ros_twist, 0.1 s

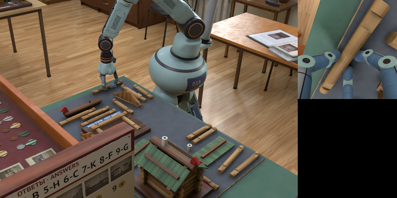R -181 -429 24, 0 0 -100, 100 2 0, 25, tips 0 -21 147, 17 11 146, -17 11 146. Base. Camera 1205 -1325 965, -65 55 -53, 64 77 2

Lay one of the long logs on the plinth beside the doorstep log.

twist: {linear: {x: 0.000, y: 0.000, z: 0.000}, angular: {x: 0.00, y: 0.00, z: 0.00}}
gripper: {position: 0.004}
thumb: {thumb_x: 0.000, thumb_y: 0.000, thumb_z: 0.000}
index: {index_x: 0.000, index_y: 0.000, index_z: 0.000}
middle: {middle_x: 0.000, middle_y: 0.000, middle_z: 0.000}
cmd_vel: {linear: {x: 0.000, y: 0.000}, angular: {z: 0.00}}
